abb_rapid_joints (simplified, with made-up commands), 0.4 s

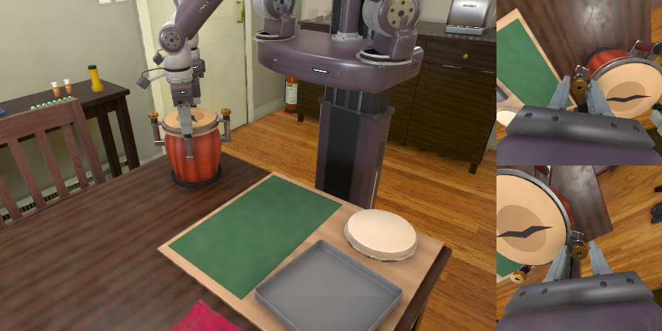R joints 20 24 25 124 0 7 169, 325 -285 214, 1 0 -100, -16 -99 0, 38. L joints -38 53 13 69 0 45 -170, 455 -121 215, -1 1 -100, -46 -89 0, 35. Torso joints 814. Base. Camera 893 633 597, -56 -65 -51, -75 66 -3
T_ROB_R: MoveAbsJ [19.8,23.8,24.6,123.8,0.4,7.2,169.2], v10, fine, tool0;
T_ROB_R: g_MoveTo 37.7;
T_ROB_L: MoveAbsJ [-38.1,53.1,12.7,69.3,0.1,45.4,-169.5], v10, fine, tool0;
T_ROB_L: g_MoveTo 35.3;
Set_torso [814.2];
Set_base [0.0,0.0,0.0];

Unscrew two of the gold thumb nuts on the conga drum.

T_ROB_R: MoveAbsJ [20.0,24.0,24.6,123.6,0.8,7.3,167.4], v10, fine, tool0;
T_ROB_R: g_MoveTo 0.0;
T_ROB_L: MoveAbsJ [-38.0,53.1,12.7,69.2,0.2,45.4,-168.4], v10, fine, tool0;
T_ROB_L: g_MoveTo 0.0;
